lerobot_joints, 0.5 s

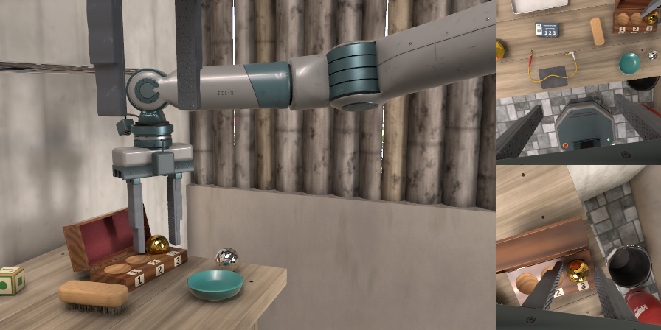R joints 75 29 -75 55 -106 88 -124, 772 -308 39, 0 0 -100, -52 -85 0, 56. L joints 100 13 -83 91 -80 99 -100, 584 -21 290, 0 0 -100, 0 -100 0, 128. Torso joints 640. Camera 313 408 303, 37 -92 -16, -93 -37 -1
{"right_j1.pos": 74.6, "right_j2.pos": 28.8, "right_j3.pos": -74.8, "right_j4.pos": 55.1, "right_j5.pos": -105.5, "right_j6.pos": 88.4, "right_j7.pos": -123.8, "right_grip.pos": 44, "left_j1.pos": 99.8, "left_j2.pos": 12.5, "left_j3.pos": -82.6, "left_j4.pos": 91.1, "left_j5.pos": -80.4, "left_j6.pos": 99.2, "left_j7.pos": -100.0, "left_grip.pos": 100, "t1.pos": 640.4}

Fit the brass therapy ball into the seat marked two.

{"right_j1.pos": 74.4, "right_j2.pos": 28.8, "right_j3.pos": -74.8, "right_j4.pos": 55.1, "right_j5.pos": -105.6, "right_j6.pos": 88.3, "right_j7.pos": -123.8, "right_grip.pos": 12, "left_j1.pos": 99.8, "left_j2.pos": 12.5, "left_j3.pos": -82.6, "left_j4.pos": 91.1, "left_j5.pos": -80.4, "left_j6.pos": 99.2, "left_j7.pos": -100.0, "left_grip.pos": 100, "t1.pos": 640.4}
